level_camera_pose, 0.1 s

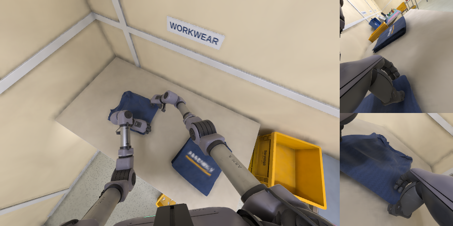R -105 813 373, -3 100 -1, -91 -2 41, 40, tips 15 19 124, 23 74 125, 5 75 125, -13 74 122, -34 75 109. L -190 813 178, 4 100 6, -96 2 27, 39, tips 15 -20 124, 23 -74 126, 5 -74 125, -13 -74 122, -34 -75 109. Base. Camera 834, 0 93 36, 100 0 0
R474703343497600499409498541040t500500500i500500500m500500500r500500500l500500500 L452703295504600506404502527039t500500500i500500500m500500500r500500500l500500500 B500500500

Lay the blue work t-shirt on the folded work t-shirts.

R474705343497600499409498541037t500503500i500498500m500497500r500497500l500498500 L452705294503600504404502528036t500498501i500503500m500503501r500502500l501502500
